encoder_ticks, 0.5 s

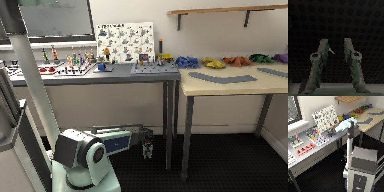R joints -36 59 88 88 3 -58 -33, 488 328 168, -1 4 -100, -93 38 2, 30. Torso joints 237. Base. Camera 68 -543 1161, 39 81 -44, 89 -45 -5
1639,2715,88,88,2078,1391,1669,30,237,0,0,2048

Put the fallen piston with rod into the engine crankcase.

1615,2697,149,150,2105,1417,1325,30,237,0,0,2048
